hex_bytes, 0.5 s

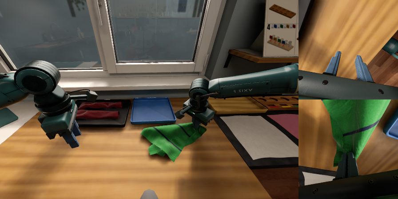R 215 385 358, 22 96 15, -58 1 82, 2. L -238 305 226, 0 100 -1, 35 0 -94, 36. Base. Head 0 34. Camera 456, 0 56 83, 100 0 0

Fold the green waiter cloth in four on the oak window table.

7E77FA82B7FB80F80DFFF800800800800800800AD48008008007CD8AA
